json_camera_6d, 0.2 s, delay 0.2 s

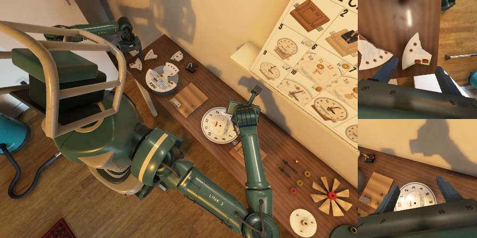R 256 -62 762, 24 -29 93, 95 25 -17, 83. L -266 -357 1080, -2 47 88, -89 39 -23, 84. Base. Camera 906, -6 -37 -93
{"right": {"position": [0.256, -0.062, 0.762], "rotation": [0.184, -0.925, -0.334, 0.954, 0.250, -0.167], "gripper": 0.083}, "left": {"position": [-0.266, -0.357, 1.080], "rotation": [0.447, 0.794, -0.412, -0.894, 0.386, -0.226], "gripper": 0.084}, "base": [0.000, 0.000, 0.000]}

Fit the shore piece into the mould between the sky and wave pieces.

{"right": {"position": [0.256, -0.062, 0.762], "rotation": [0.184, -0.925, -0.333, 0.954, 0.250, -0.167], "gripper": 0.083}, "left": {"position": [-0.265, -0.343, 1.105], "rotation": [0.458, 0.789, -0.410, -0.889, 0.400, -0.225], "gripper": 0.084}, "base": [0.000, 0.000, 0.000]}
